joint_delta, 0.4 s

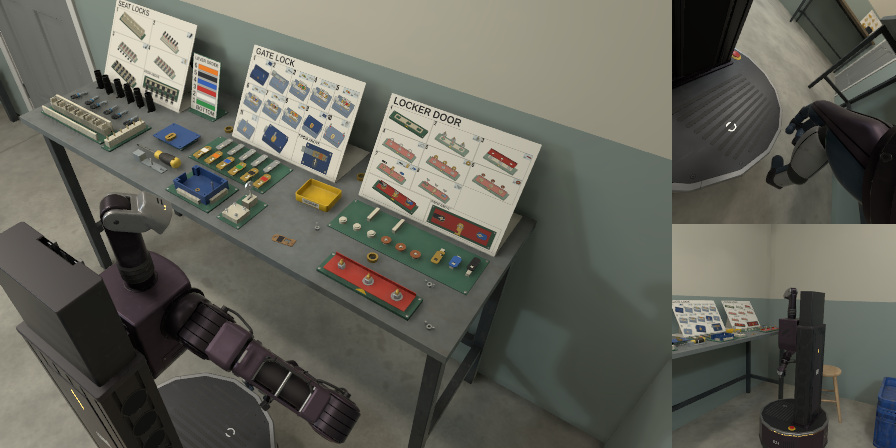R joints 23 69 -86 127 53 -29 -35, 186 -140 445, 0 0 -100, -3 100 0, 22, tips 13 15 91, 13 63 92, 5 37 62, -8 34 56, -18 33 50. Torso joints 381. Base. Camera -307 -757 1803, 59 43 -68, 59 -81 0

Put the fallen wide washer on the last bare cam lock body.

R595628532559722486400501t500500500i500500500m500500500r500500500l500500500 B500500500
